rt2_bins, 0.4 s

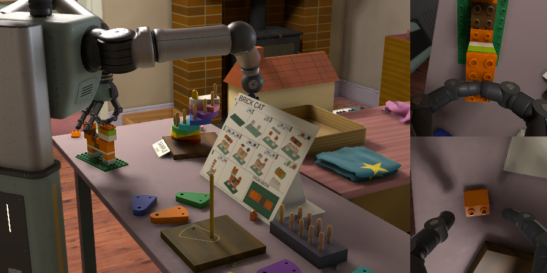R 520 -478 44, -7 3 -100, -89 44 7, 54, tips 0 -37 145, 23 103 129, 0 35 147, -23 100 132. L 301 -45 150, 0 0 -100, 90 -45 0, 0, tips 0 10 129, 23 -95 135, 0 -4 131, -23 -95 136. Base. Camera -1373 -1054 757, 88 34 -32, 36 -93 -1

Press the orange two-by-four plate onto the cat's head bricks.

0 128 128 128 128 128 128 145 128 128 128 128 128 128 128 128 128 128 128 128 128 128 115 128 128 128 255 128 121 124 128 130 129 128 137 121 128 127 127 128 128 128
